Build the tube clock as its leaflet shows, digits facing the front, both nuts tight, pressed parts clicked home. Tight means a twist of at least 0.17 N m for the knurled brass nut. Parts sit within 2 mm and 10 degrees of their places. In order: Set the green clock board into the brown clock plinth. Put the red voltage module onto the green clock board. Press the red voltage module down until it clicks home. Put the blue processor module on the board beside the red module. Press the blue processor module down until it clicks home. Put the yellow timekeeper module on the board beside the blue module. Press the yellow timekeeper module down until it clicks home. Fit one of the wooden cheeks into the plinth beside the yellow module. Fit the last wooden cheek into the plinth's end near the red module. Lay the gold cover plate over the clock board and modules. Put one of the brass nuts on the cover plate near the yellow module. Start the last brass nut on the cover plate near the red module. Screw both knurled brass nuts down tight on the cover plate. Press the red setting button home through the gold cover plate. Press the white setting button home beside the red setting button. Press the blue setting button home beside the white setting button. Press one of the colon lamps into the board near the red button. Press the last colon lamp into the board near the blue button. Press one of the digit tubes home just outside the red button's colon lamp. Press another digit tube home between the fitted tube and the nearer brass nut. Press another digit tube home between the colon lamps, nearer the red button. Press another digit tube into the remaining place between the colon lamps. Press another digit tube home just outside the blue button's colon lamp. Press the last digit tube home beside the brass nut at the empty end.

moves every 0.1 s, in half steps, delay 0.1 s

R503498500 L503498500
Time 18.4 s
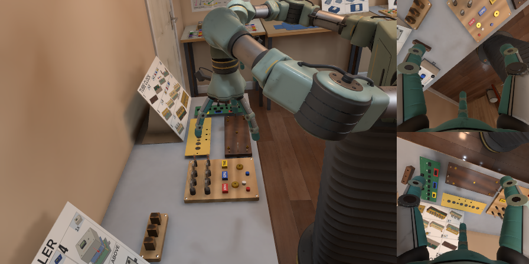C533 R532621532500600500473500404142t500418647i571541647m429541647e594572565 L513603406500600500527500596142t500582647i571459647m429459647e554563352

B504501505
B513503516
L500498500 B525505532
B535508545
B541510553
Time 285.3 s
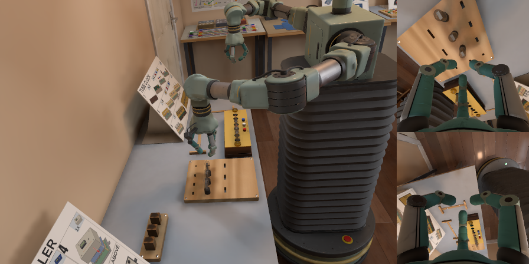C533 R535636612500600500568500426030t500477632i520511633m480511633e583584663 L493658450501600501400501504029t500523646i519489647m481489646e550586410

hold
hold
hold
hold
hold
L503508500
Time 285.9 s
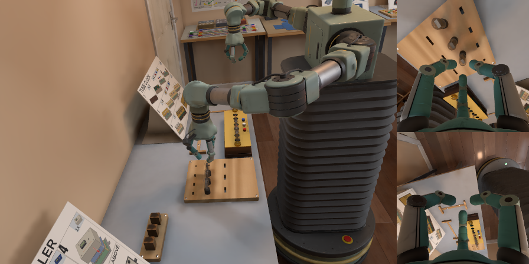C533 R535636612500600500568500426030t500477632i520511633m480511633e583584663 L493659450500600500400500505029t500523646i519489647m481489646e550587410

L503520500
L503534500
L502540501
L502538501
L503530500
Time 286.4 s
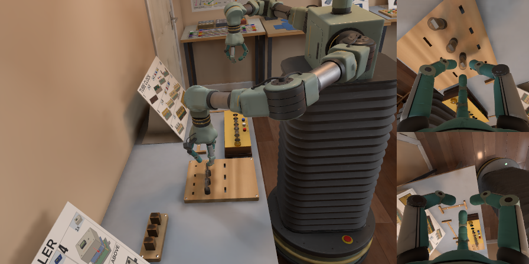C533 R535636612500600500568500426030t500477632i520511633m480511633e583584663 L493665450500600500400500505029t500523646i519489647m481489646e549591410

L503516500
hold
hold
Lt500496500i497502500m503502500
Li496502500
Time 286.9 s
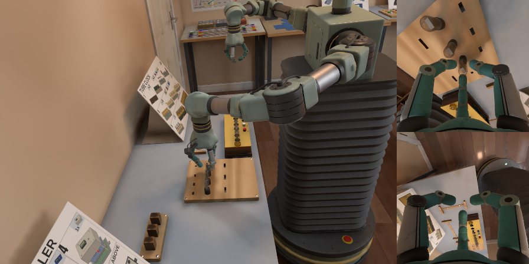C533 R535636612500600500568500426030t500477632i520511633m480511633e583584663 L493668450500600500400500505029t500523646i519489647m481489646e549592410

Lt500495500i496502500m504502500
Lt500495500i496502500m504502500
Lt500496500i496502500m504502500
Lt500495500i496503500m504502500
Lt500497500i498501500m502501500
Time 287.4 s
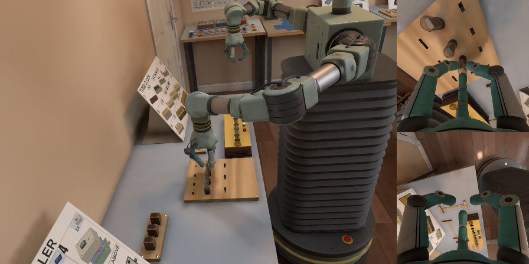C533 R535636612500600500568500426030t500477632i520511633m480511633e583584663 L493668450500600500400500505016t500515647i514492647m486491647e549592410

Lt500493496i490506494m509506494
Lt500486492i480511487m519512488
Lt500480488i474515481m525515482
hold
Li476514483
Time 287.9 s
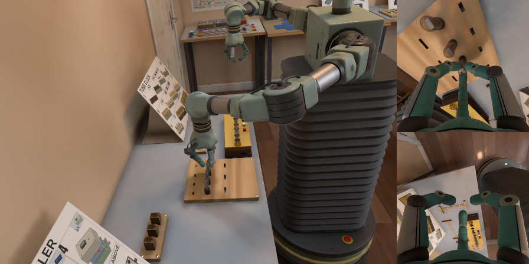C533 R535636612500600500568500426030t500477632i520511633m480511633e583584663 L493668450500600500400500505012t500513646i512493646m487493646e549592410

hold
Li476513483
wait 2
L503486500
L502474501
L503466502
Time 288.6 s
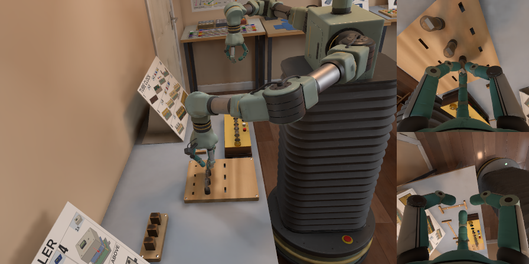C533 R535636612500600500568500426030t500477632i520511633m480511633e583584663 L493667450500600500400500505012t500513646i512493646m487493646e549591410

L507464510
L518460533
L530452561e485472517
L541450589
L550452605
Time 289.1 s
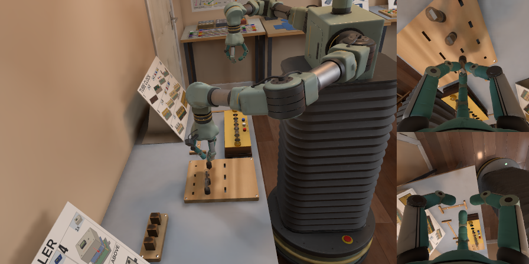C533 R535636612500600500568500426030t500477632i520511633m480511633e583584663 L496660456500600500400500505012t500513646i512493646m487493646e548586411

L554456613
L554458616
L554460616
L554460616m525513483
L554458616
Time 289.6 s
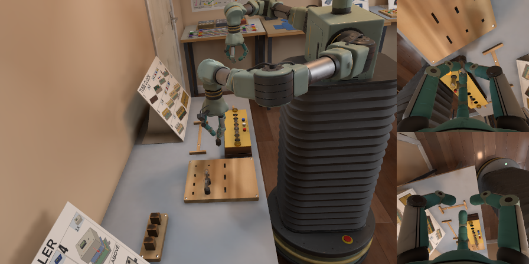C533 R535636612500600500568500426030t500477632i520511633m480511633e583584663 L507651480500600500400500505012t500513646i512493646m487493646e542582421

L556458617
L556458617
L555462614
L554476613
L553498608
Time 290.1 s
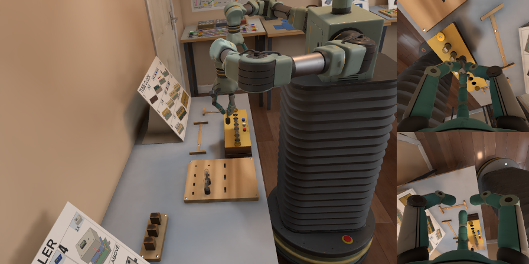C533 R535636612500600500568500426030t500477632i520511633m480511633e583584663 L518643504500600500400500505012t500513646i512493646m487493646e533579437

L542538585
L529572556
L516580526
L507566510
L504538501
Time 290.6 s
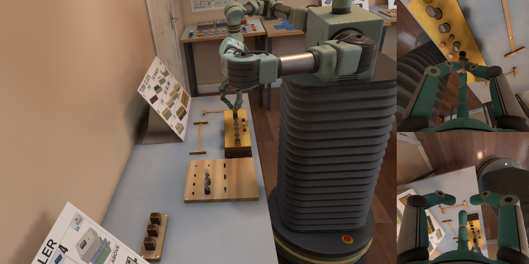C533 R535636612500600500568500426030t500477632i520511633m480511633e583584662 L525653518500600500400500505012t500513646i512493646m487493646e529587449

hold
hold
hold
hold
hold
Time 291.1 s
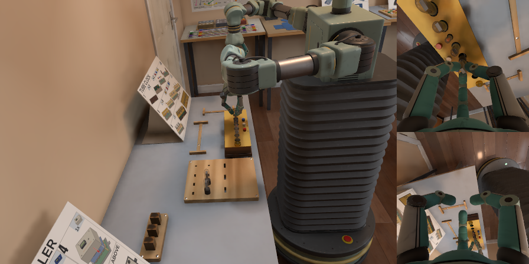C533 R535636612500600500568500426030t500477632i520511633m480511633e583584663 L525657519500600500400500505012t500513646i512493646m487493646e529589449

L501498498500502500500
L501500498
L501508498
L501514498500502500500
L502518497
L502516497
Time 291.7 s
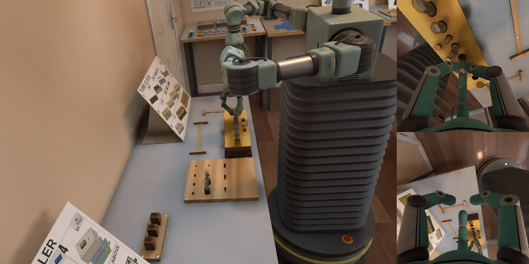C533 R535636612500600500568500426030t500477632i520511633m480511633e583584662 L525659519500600500400500507012t500513646i512493646m487493646e529590449

L502512497
L503510500
L503514500
L503518500
L502518497
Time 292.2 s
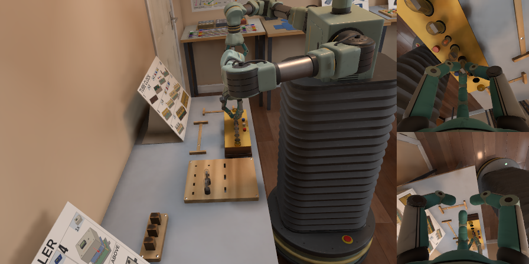C533 R535636612500600500568500426030t500477632i520511633m480511633e583584662 L525663519500600500400500507012t500513646i512493646m487493646e529593449

L502512497
hold
hold
L501508498t499479487i472514479m529515478
L501516498t499474482i467517472m534518471
L501522498i466518471m535519470
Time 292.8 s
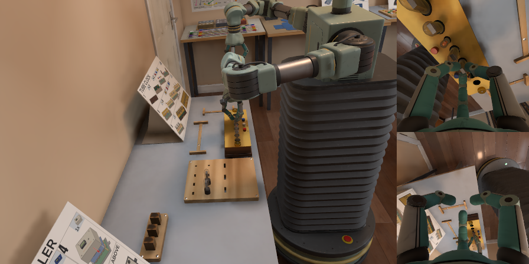C533 R535636612500600500568500426030t500477632i520511633m480511633e583584662 L525664519500600500400500507011t500512645i511493645m487492645e529594449

L502526497t499474482
L502530497t499474483
L502536497t500474482i467520470m533520471
hold
hold
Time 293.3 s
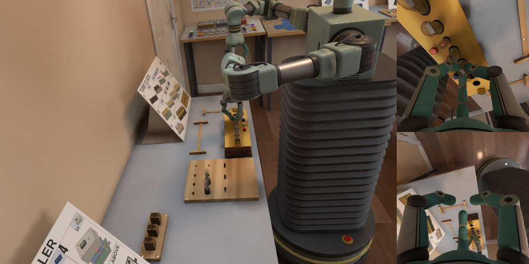C533 R535636612500600500568500426030t500477632i520511633m480511633e583584662 L525664519499600500400499506011t500512644i511493645m488492645e529595449

hold
L502524497
L502514497
L502506497
L502502497t500480488i473516481m526516481
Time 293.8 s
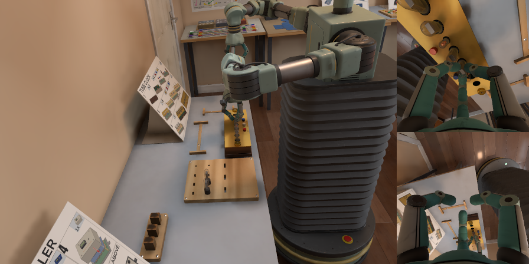C533 R535636612500600500568500426030t500477632i520511633m480511633e583584662 L525664519500600500400500506011t500512644i512493644m488492644e529594450

L502500497t500493497i490506495m510506495
Lt500501500i501500500m501500500
Lt500502500i501500500m499500500
hold
hold
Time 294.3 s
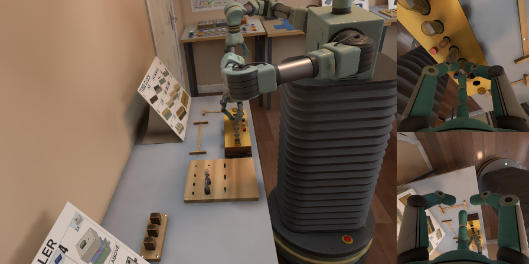C533 R535636612500600500568500426030t500477632i520511633m480511633e583584662 L525664519500600500400500507015t500515645i513492645m486491645e529594449

L502500497
L502486497t500499499
L502472497i500500499m501501499
L502464497
L502462494i499501499
L497456480500498500500
L488448459500496500500t500503501i502499501m499499501
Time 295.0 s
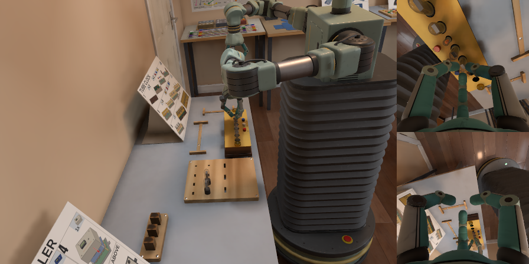C533 R535636612500600500568500426030t500477632i520511633m480511633e583584663 L524657517500600500400500506014t500514644i513492644m486492644e529590448

L474456427500492500500t500505502i503498502m497499502
L462472396500490500500t500505502i504498502m496498502
L455490378500488500500t500504501
L452498372500488500500t500503501i503499501
L452502372500486500500
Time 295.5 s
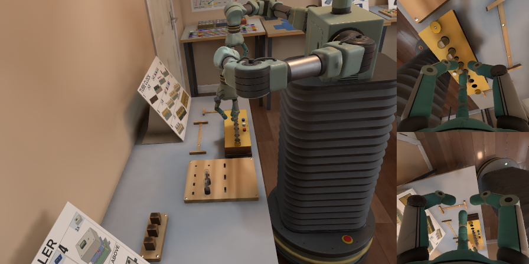C533 R535636612500600500568500426030t500477632i520511633m480511633e583584662 L516653498500600500400500500024t500520646i517490646m483490646e535585431

L454504373500486500500i502499500m498499500
L454504373500486500500t500501500
L454504370499488502500t500501500
L454504370499488502500
L452502372499488502500t500501500
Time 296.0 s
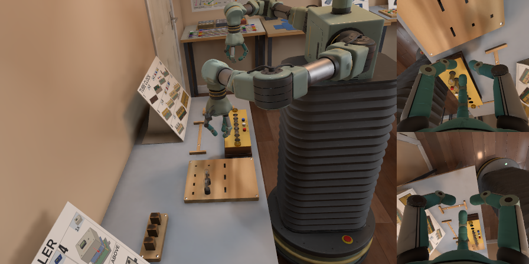C533 R535636612500600500568500426030t500477632i520511633m480511633e583584663 L505654470500600500401500490028t500522646i519489646m481489646e546585415

L452502372500488500500
L451502373500488500500t500501500i501499500m499500500
L455506375500488500500
L457512385499488502500
L469520410499490502500
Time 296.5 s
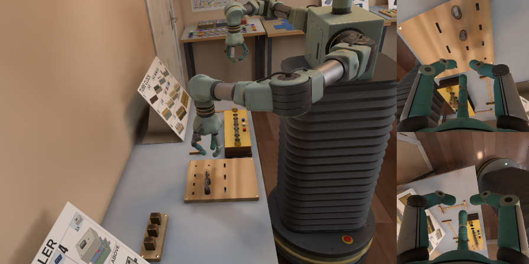C533 R535636612500600500568500426030t500477632i520511633m480511633e583584663 L495656446500600500402501482030t500523646i520489646m480489646e553586406

L481524441
L491518471
hold
hold
hold
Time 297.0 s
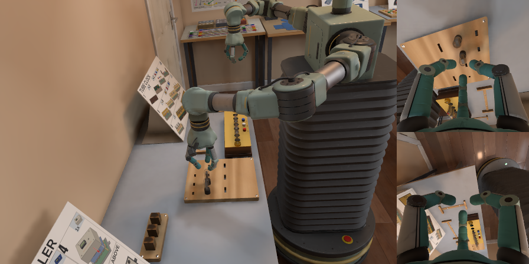C533 R535636612500600500568500426030t500477632i520511633m480511633e583584663 L492659439500600500402500479030t500523646i520488647m480489646e554588406

hold
L503498500
hold
L504498501
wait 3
L502508501
L502520501
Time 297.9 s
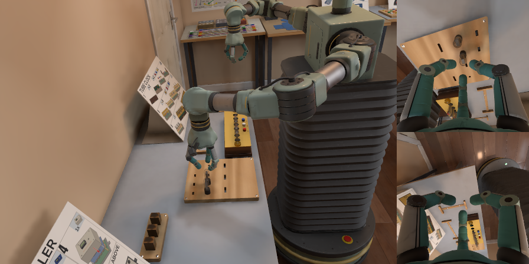C533 R535636612500600500568500426030t500477632i520511633m480511633e583584663 L493659439500600500402500479030t500523646i520488647m480489646e554588405

L502534501
L501540498
L501538498
L503530500
hold
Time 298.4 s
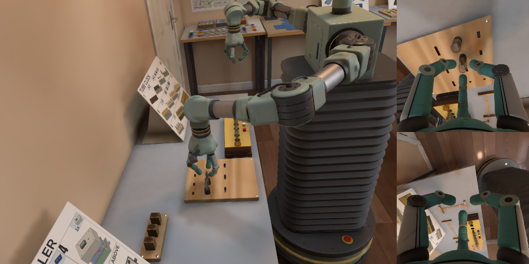C533 R535636612500600500568500426030t500477632i520511633m480511633e583584663 L492668439500600500402500479030t500523646i520488647m480489646e553592406

L502506501
hold
Lt500496500i497502500m503502500
Lt500495500i496502500m504502500
Lt500495500i496502500m504502500
Lt500495500i496503500m504502500
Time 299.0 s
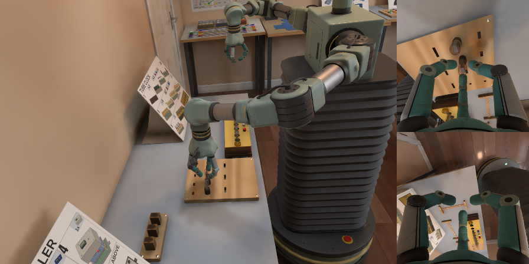C533 R535636612500600500568500426030t500477632i520511633m480511633e583584663 L492668439500600500402500479023t500519646i517490647m483490646e553593406

Lt500495500i496503500m504502500
Lt500495500i496503500m504502500
Lt500495500i495502500m504502500
Lt500496498i494503497m505503497
Lt500489493i484509490m515509490
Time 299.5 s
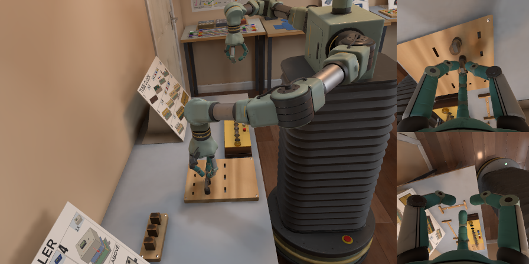C533 R535636612500600500568500426030t500477632i520511633m480511633e583584663 L492668439500600500402500479014t500514647i514492648m486492647e553593406

Lt500481488i476514482m524514482
Lt500480488i475515481m525514482
hold
Li476514482
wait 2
L503484500
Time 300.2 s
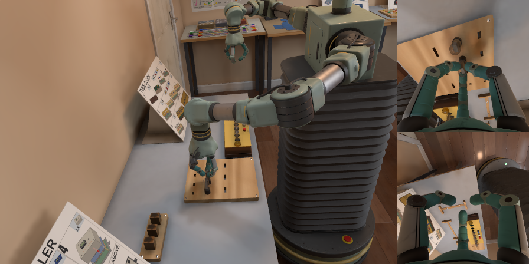C533 R535636612500600500568500426030t500477632i520511633m480511633e583584663 L492668439500600500402500479011t500513646i512493646m488493646e553593406

L504472501
L505462506
L507460517
L518458547
L530456581e481474519
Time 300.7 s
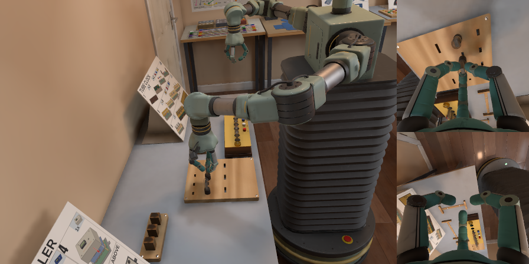C533 R535636612500600500568500426030t500477632i520511633m480511633e583584663 L493662441500600500402500479011t500513646i512493646m488493646e553590406

L540456611
L544458626
L547462633
L547464633
L548464634
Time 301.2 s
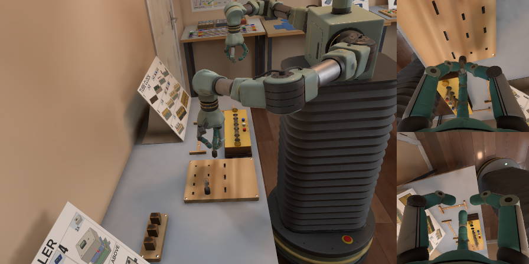C533 R535636612500600500568500426030t500477632i520511633m480511633e583584663 L502654466500600499402499479011t500513646i512493646m488493646e547585413

L548464634
L548464634
L548464634
L550464632
L548464631
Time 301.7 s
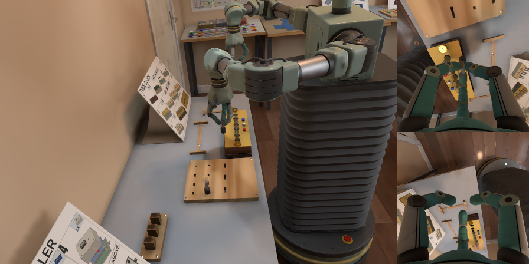C533 R535636612500600500568500426030t500477632i520511633m480511633e583584662 L512647494500600500402499479011t500512646i512493646m488493646e537582429

L548464631
L547466633
L548476631
L546494627
L538536601
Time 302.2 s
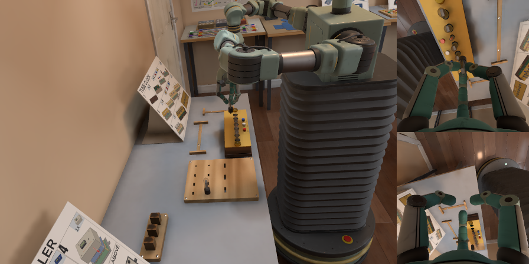C533 R535636612500600500568500426030t500477632i520511633m480511633e583584663 L522642522500600499402500479011t500512646i512493646m488493646e528580452

L527574572
L516588536
L509572514
L504542501
L503518500
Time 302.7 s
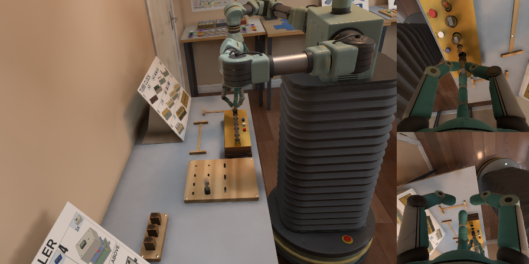C533 R535636612500600500568500426030t500477632i520511633m480511633e583584662 L525656531500600500402500479011t500512646i512493646m488493646e526590462

hold
hold
hold
hold
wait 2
L502496494
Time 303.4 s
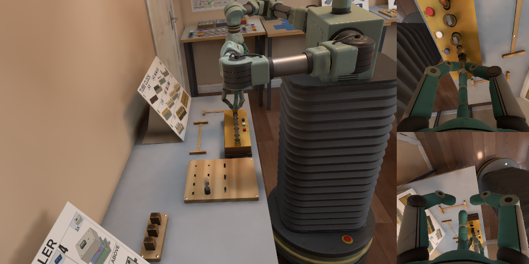C533 R535636612500600500568500426030t500477632i520511633m480511633e583584662 L525657532500600500402500479011t500512646i512493646m488493646e526591462

hold
hold
hold
Li476515482m524513483
hold
hold
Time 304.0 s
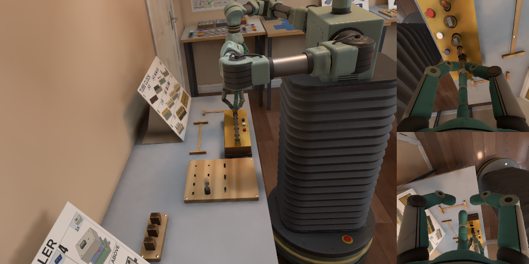C533 R535636612500600500568500426030t500477632i520511633m480511633e583584662 L525657531500600500402500479011t500513646i512493646m488493646e526591461

hold
L502500497500498500500
L502508497
L502516497
L501518498
L503514500
L503510500
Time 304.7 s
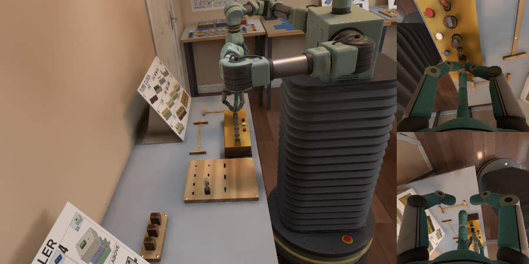C533 R535636612500600500568500426030t500477632i520511633m480511633e583584662 L525659531500600500402500478011t500513646i512493646m488493646e526593461

L503510500
L501514498
L501518498
L502518497
L502514497
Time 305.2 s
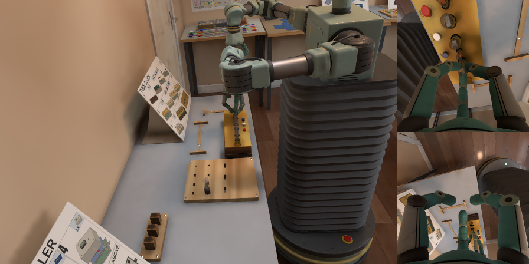C533 R535636612500600500568500426030t500477632i520511633m480511633e583584662 L525663531500600500402500478011t500513646i512493646m488493646e526595461

hold
hold
hold
L502508497t500474483i469519473m531518475
L502514497t500472481i467520470m533519472
L504522498
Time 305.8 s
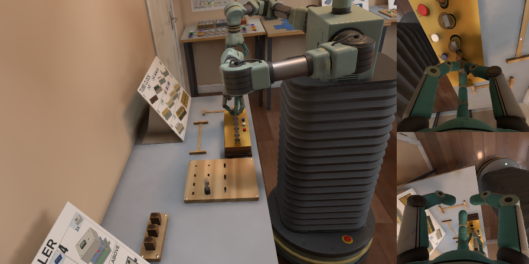C533 R535636612500600500568500426030t500477632i520511633m480511633e583584662 L525664531500600500402500478011t500512645i512493645m488493645e527596461

L502528497m533519472
L502532497i466519470m534519471
L502536497
hold
hold
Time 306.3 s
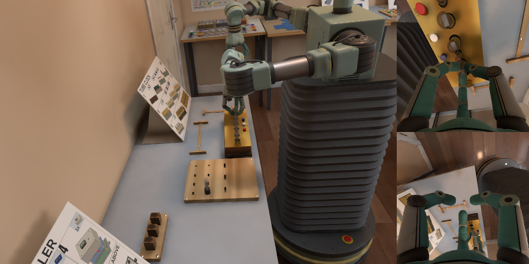C533 R535636612500600500568500426030t500477632i520511633m480511633e583584662 L525665531499600500402499478010t500511645i512493645m488493645e527596462

L504534495
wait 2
L504524495
L504514495
L504506495
L505502496t500479487i473516480m526516480
L505502496t500493496i490506495m510506495
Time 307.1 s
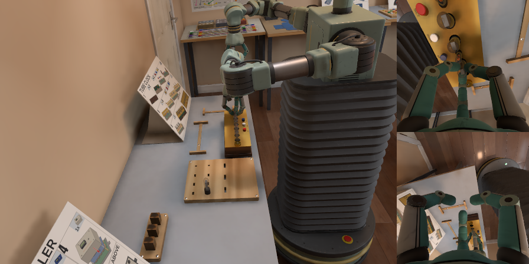C533 R535636612500600500568500426030t500477632i520511633m480511633e583584662 L525664531500600500402500478010t500511645i512493645m488492645e526596462

L504502498t500501500i501500500m500500501
Lt500502500i501499500m499499500
Li501499500m499499500
hold
L502498497
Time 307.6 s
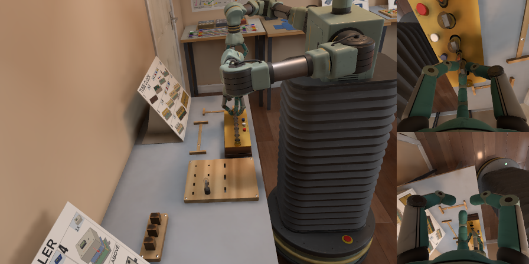C533 R535636612500600500568500426030t500477632i520511633m480511633e583584662 L525665531500600500402500478016t500514645i514491645m486491646e526596462

L502482497i500500499m500500499
L502468497
L502462497t500500499
L502462494
L497456480i499500500m501500500
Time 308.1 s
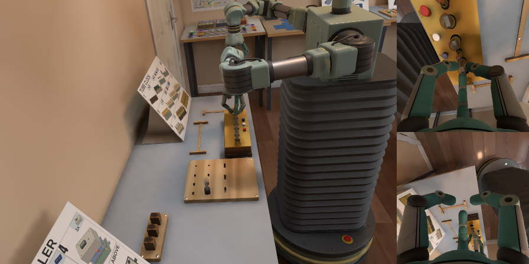C533 R535636612500600500568500426030t500477632i520511633m480511633e583584662 L525661531500600500402500478016t500514644i514491645m485491645e526593461

L489448457t500503501i501499501m499500501
L478456425t500504502i502499502m498499502
L470472394t500505502i503499501m497499501
L466490376i503499501m498499501
L463498367
